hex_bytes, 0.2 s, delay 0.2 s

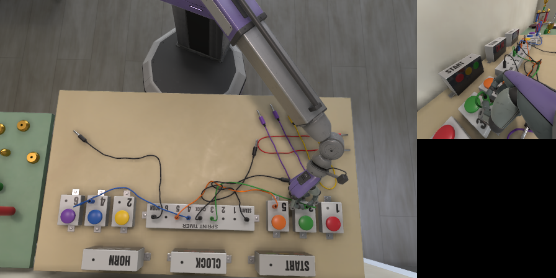R 312 1036 15, 29 71 -64, -94 11 -31, 0, tips 18 36 105, 20 58 104, 7 32 69, -8 29 63, -18 31 56. Base. Camera 1120, 0 97 23, 100 0 0

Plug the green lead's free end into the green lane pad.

7DA808822800800800FFF800800800800800800800800800800800800800800800800800800
